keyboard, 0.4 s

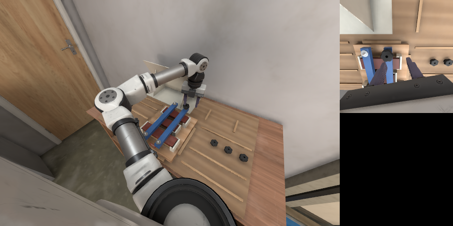R 116 418 474, -1 100 0, 94 1 -35, 53. Base. Camera 589, 0 72 69, 100 0 0

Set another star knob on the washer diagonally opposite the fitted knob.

> d37 f6 s46 q40
